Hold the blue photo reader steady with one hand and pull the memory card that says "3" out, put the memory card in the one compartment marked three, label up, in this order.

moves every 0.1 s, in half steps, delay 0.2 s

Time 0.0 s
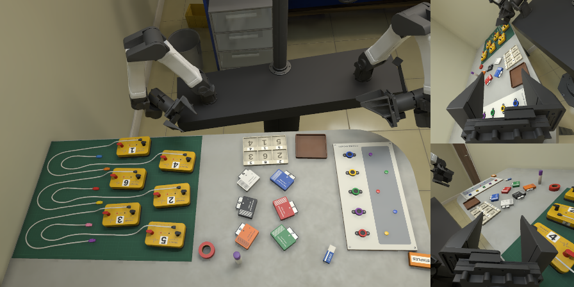C557 R441743424576521438435532431075 L578738431404527491511565576075

hold
R502500500498496502500 L498500498498500498500
R508502497495492509491 L496502496494502497477
R516504495491482515500 L491504493487504493500
R527508492488472521500 L487508489483508489500
R537510487481462530500 L480514484476510484500
R547512484475452538500 L476518480470514481500
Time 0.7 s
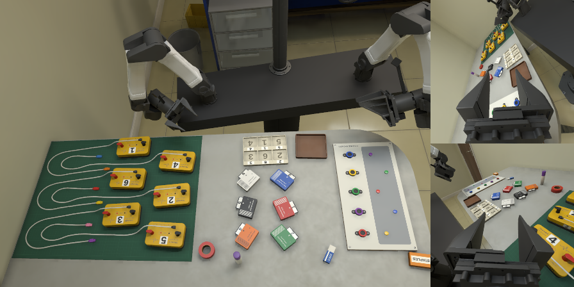C557 R443744423580523444440526425066 L577739430405529492515568572052

R553514481472444545500 L470522477462516477500
R557516481470438547500 L464526475457518474500
R560516480468436547500 L459528474451520470500
R562516478466434547500 L457530472449522468500
R562516476464434545500 L455530472449524468500
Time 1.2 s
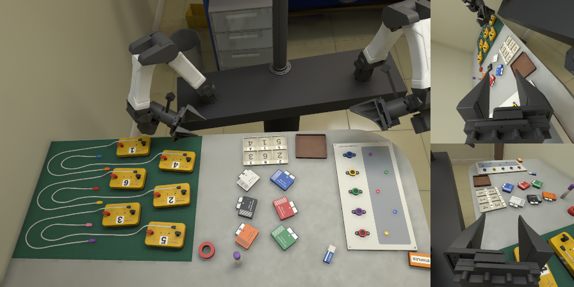C557 R454747420587541473472495404066 L570744425410543493534580549052

R560516474460434544500 L453530470447524469500
R560516473460432542500 L451526470447522469500
R562516472457432540500 L451526470447522469500
R562518470455430540500 L453524470447522469500
R560520471453430538500 L453526470447524469500
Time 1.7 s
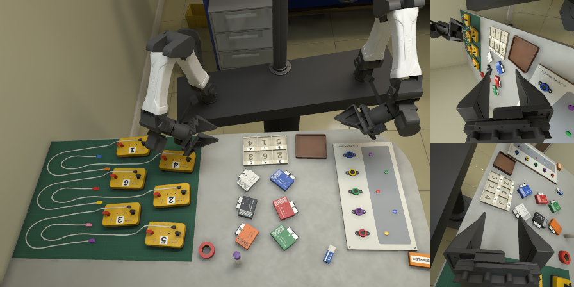C557 R465751416578562498522470407066 L561750419420558489557581514052

R561524468449428537500 L455528470447524469500
R565526466449428535500 L455530468447524469500
R567528464445426535500 L455534468447522469500
R567528460443424533500 L451534468447522469500
R566530458438424530500 L451534470449524468500
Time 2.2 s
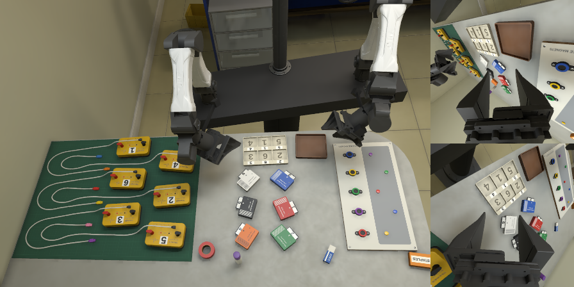C557 R479758409553584509576457452066 L551757412434571475575560471052

R570532457438424528500 L451534468447524469500
R570540457438424526500 L453538470449524468500
R569546460438426524500 L455542474451522468500
R570550457436428520500 L458538476455520470500
R572554457435430516500 L462534477457518474500
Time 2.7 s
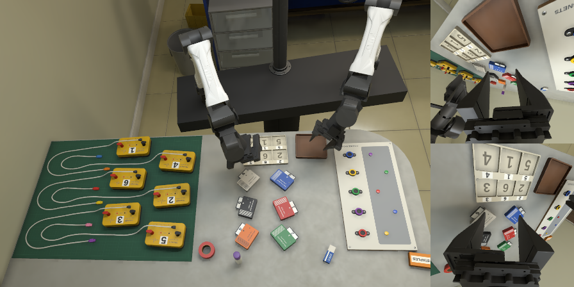C557 R493765401534594492593468520066 L541764405445572458577525441052

R567552462441436513500 L466528479464516477500
R559548467449444511500 L472524484470514481500
R546536476461456510500 L479520490479510486500
R533526483472468507500 L488516495487508489500
R519516490482482504500 L492510499491504493500
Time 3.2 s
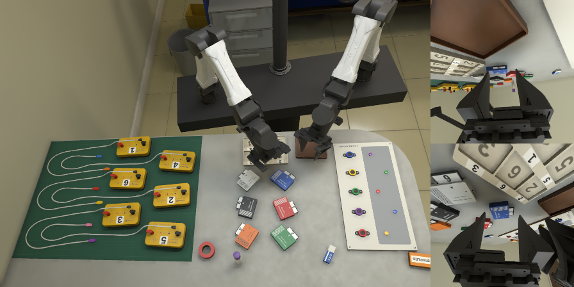C557 R507775393535588469574494567066 L534769400451568445572496431052

R510510497 L498506500496502496500
hold
R500506502500498502500
L498506502
hold
R497506494500498502500
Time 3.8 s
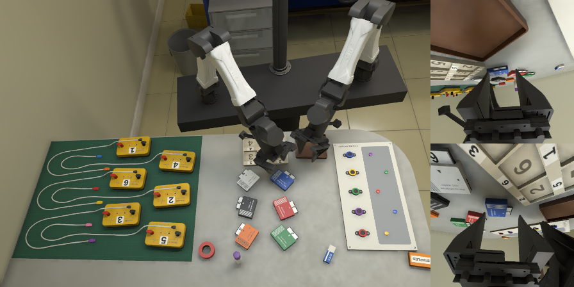C557 R510776392537586465569500572066 L533770400452567444570492430052

R493512485502496504500
R492520479503494506500
R492528475
R492536481500496504500
R495542492502498502500
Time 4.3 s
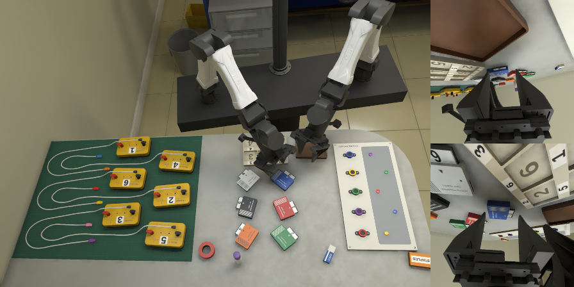C557 R508779389535587467567501574066 L533770400452567444570492430052

R498540500
R498532502
R498522500
hold
R498508502
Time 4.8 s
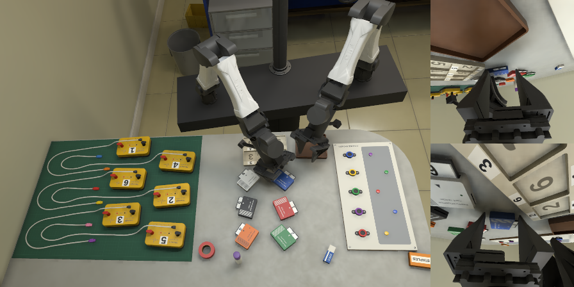C557 R508785388535588467567501574066 L533770400452567444570492430052

R496508502500500502474
hold
hold
R496508502502500500500
L498504500
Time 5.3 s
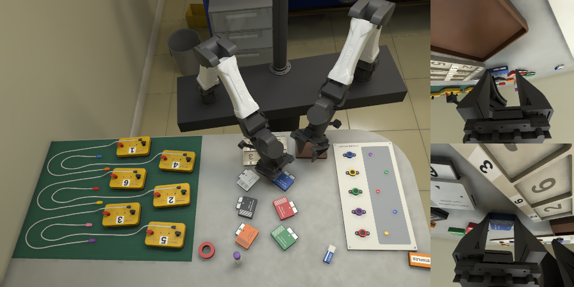C557 R508785388534588467567502574049 L533770400452567444570492430052

L492502497500500500500
R498508504504500500500 L483500489498500502500
R498506504507500493500 L472498480496500504500
R498504504515500487500 L463498473497498506500
R495506509524502478500 L457498470499498506500
R493506513532502471500 L455498468499498506500
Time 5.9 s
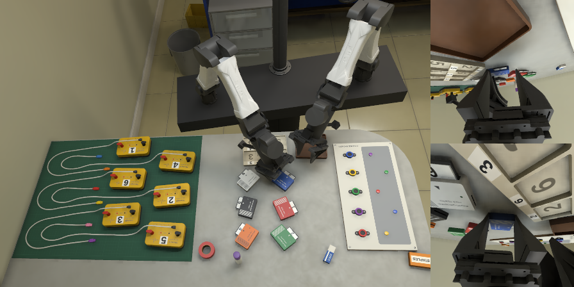C557 R508785388536588468567499574049 L530771398451567444570492429052

R489510515535504469500 L455498470499498506500
R487514517537504471500 L457502474
R486518517534504475500 L464502479498500504500
R486522519529502483500 L474502484
R486526519521502492500
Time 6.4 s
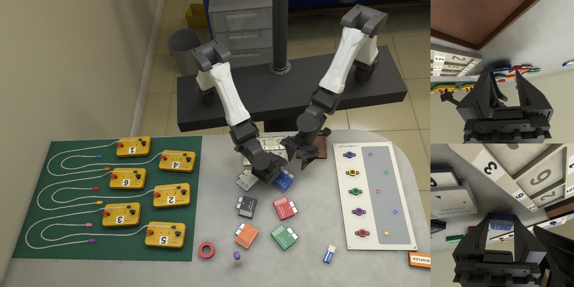C557 R508784388555582483564471571049 L521770392449564442571494430052

hold
L494500499
hold
L494500499500498502500
L493502495500496502500
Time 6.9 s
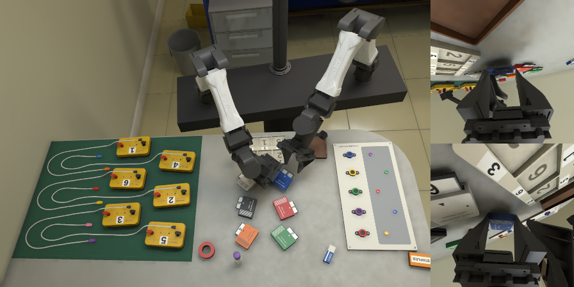C557 R508783387563577488561461569049 L519771391448563442571494430052

L487504489498494502500
L483508486
L480510484498496502500
L484510483
L489508487500498500500
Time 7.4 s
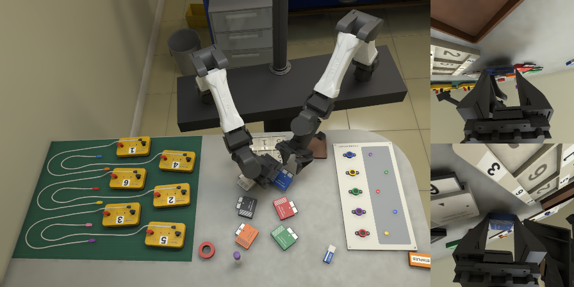C557 R508783387563577488561461569049 L517771390449563441573494432052

L491506493
hold
hold
L498502500500500500483
hold
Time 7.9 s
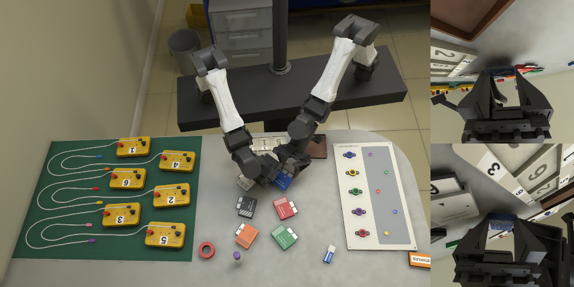C557 R508783387563577488561461569049 L516773388450562440574495432052

hold
hold
hold
hold
R464552527516508521500 L503504506504500498490
R443574533521512530500 L507506511506500495500
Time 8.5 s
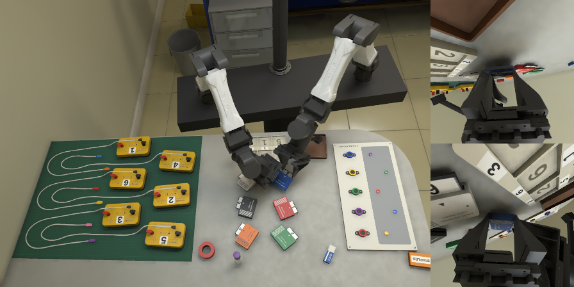C557 R508783387563577488561461569049 L516773388450562440574494432042

R423588533522516540500 L514508519509500491500
R402602531520522548500 L520510524511498489500
R392606526519524553500 L525512528513498489500
R385608520517526555500 L529512532513500487500
R385608518517526557500 L531512533515500487500
L533508535
L529502534513500487500
R385608520515524555500 L525496532509500491500
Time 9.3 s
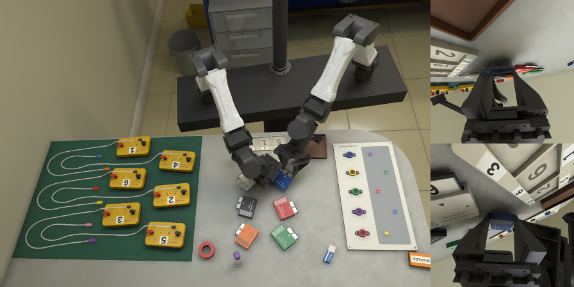C557 R507783387561578488563461567049 L516772388450563441574495433041

R385608520 L525490528500502500500
L522486526494502505500
L516486523495502507500
hold
hold
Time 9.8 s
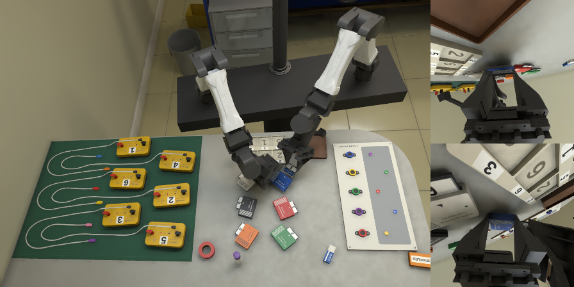C557 R507783387561578487564460565049 L521770393451564441574494433041

hold
R411588520510512543500 L504490502
R439568518509506529500 L513486507
R466546519506500518500 L520478516
R486526519503494508500 L527470528
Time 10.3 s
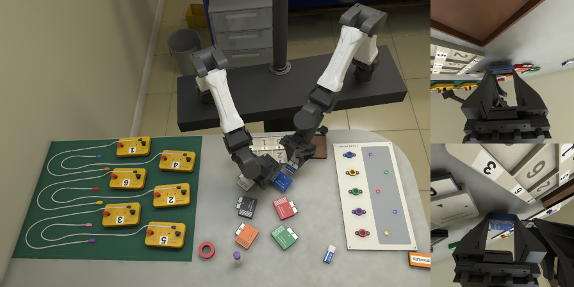C557 R507783387562578487564460565049 L522769394450563441574495432041

R492520521497492512500 L528466542
R494520519492494519500 L523468554500496502500
R493520515483498530500 L506476564504492502500
R493520513477500538500 L486484572506490501500
R493520511474500541500 L472486573506488501500
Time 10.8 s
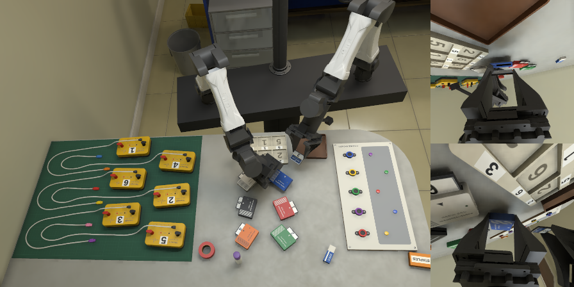C557 R508783388560579486563464569049 L526763402450562440575495433041

R493518507474500541500 L466484573506486501500
R494514505477500536500 L467486575506484503500
R494512505483500530515 L469490577508484501500
R496506500488500519500 L466496573508484499500
R500500498493500509500 L464498568508484499500
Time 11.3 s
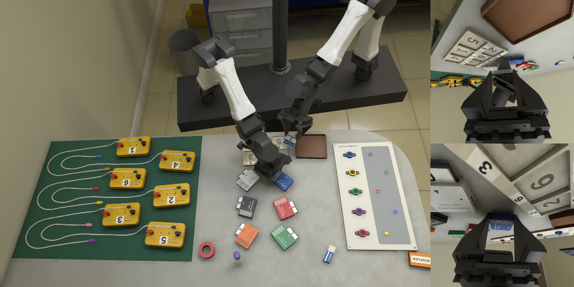C557 R508785388537587468568498573051 L519760419456566439581500442041

R500496496 L458496550508482501500
R500490496 L453498532508480501500
R497474494498502500500 L452500520510480499500
R489454489498504500500 L451502512510480499500
R469438489498506500500 L450504506510478499500
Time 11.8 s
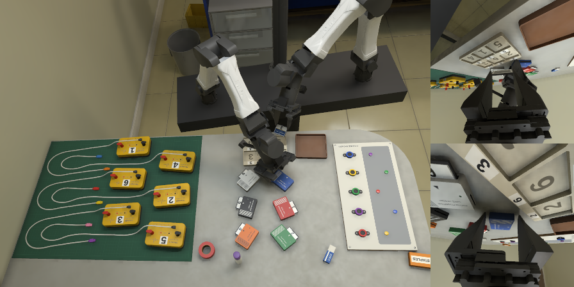C557 R508785388534588466568502573064 L511761429464571439588504453041

R445432487498512500500 L448506499510476499500
R418432485500518500500 L446508483510474499500
R402432483500522500500 L447512469510472499500
R392434482500522498500 L444518463512470497500
R390434480498522498500 L444522457512470497500
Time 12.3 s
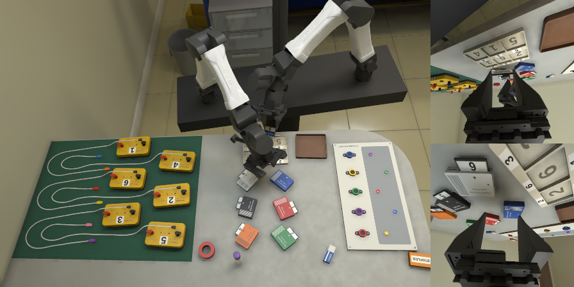C557 R496772385531588463575502566064 L500762427476576439595506470041

R388432478498522498500 L441528447514468497500
R388432480498524498500 L440532439514468497500
R386434484500524498500 L444538439512470497500
R390442488500522498500 L455540450510476497500
R411454492500516500500 L473534466508484497500
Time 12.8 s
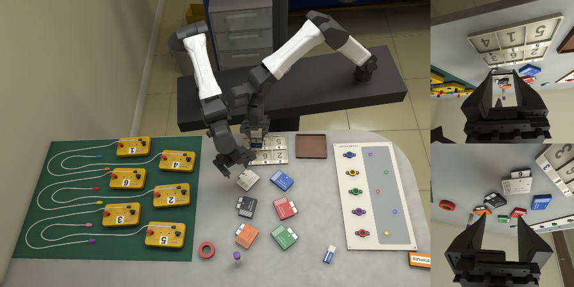C557 R472759380524587457586502552064 L487767416489581443599508492041

R433466494500512500500 L486526479504490500500
R462478497
hold
R494490499 L496500496
hold
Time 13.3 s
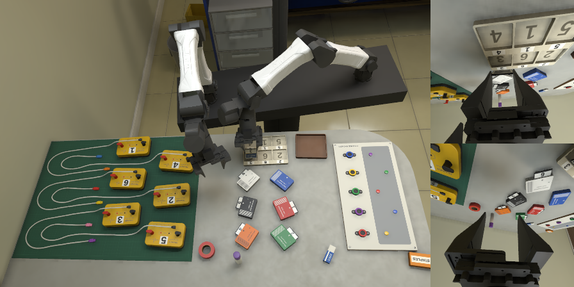C557 R459753379520587456590501544064 L484772412494583445600507499041

hold
L504512498
L504520500
L504528500502500498500
L504530498
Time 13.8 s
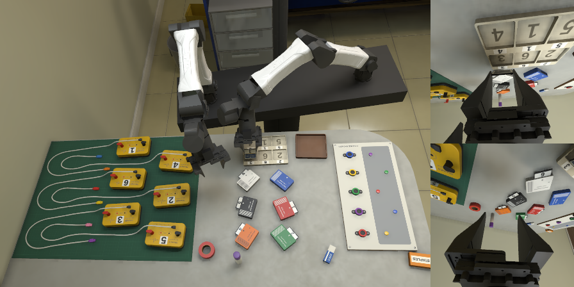C557 R459753379520587456590501544064 L483772412493583445600508499041

L504526500502500500500
L502524500
hold
L502510500
hold
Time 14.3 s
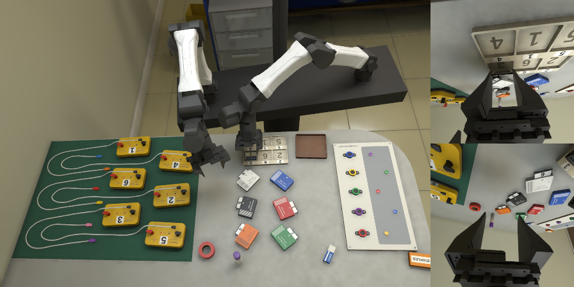C557 R459753379520587456590501544064 L483777412493583445600508499041

hold
L504508500502500498510
L504508500502500498506
hold
hold
L500504500
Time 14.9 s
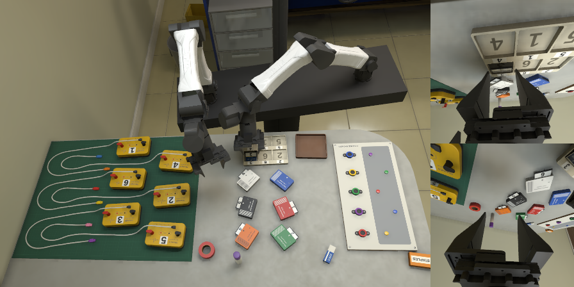C557 R459753379520587456590501544064 L483777412493583445600507499051

L498494500500500502500
L496484500
L496474502498500502500
L500460502498500502508
L510442501
L520424498500500502500
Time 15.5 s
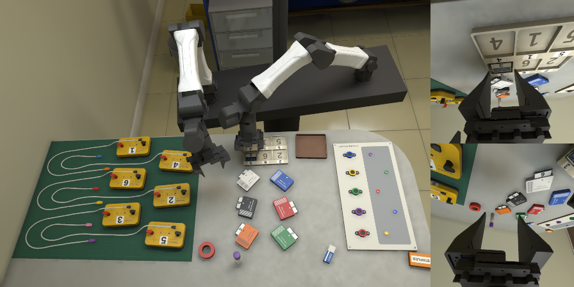C557 R459753379520587456590501544064 L483776412494583445600507499050

L528410501
L538408501500500500500
L534420499
L526438498
L516464499500500500500
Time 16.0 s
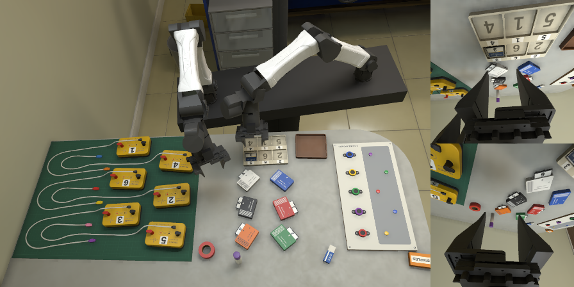C557 R459753379520587456590501544064 L488760413493583445600508499055

hold
hold
hold
hold
hold
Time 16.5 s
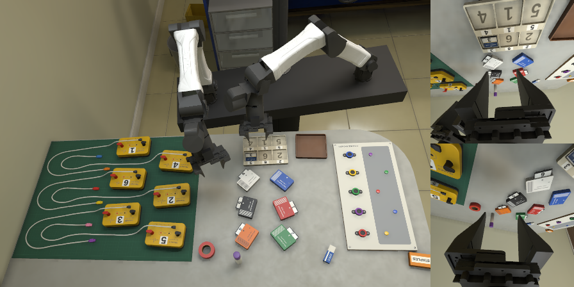C557 R459753379520587456590501544064 L491755412493583445600507499055

hold
hold
hold
hold
hold
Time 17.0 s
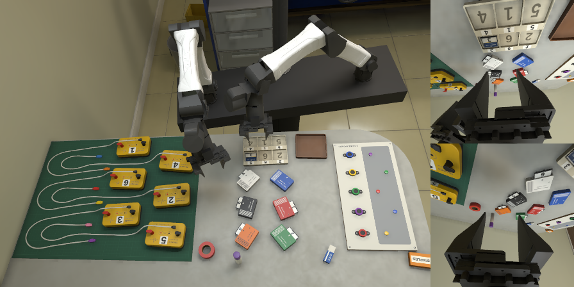C557 R459753379520587456590501544064 L491755412493583445600507499055

hold
hold
hold
hold
hold
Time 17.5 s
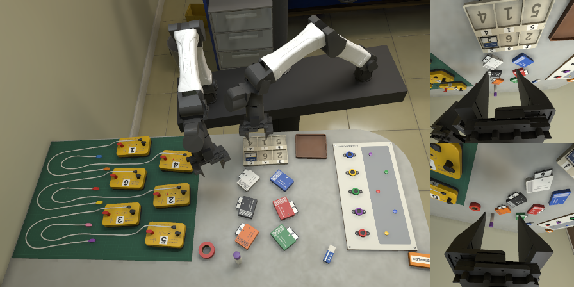C557 R459753379520587456590501544064 L491755412493583445600507499055

done
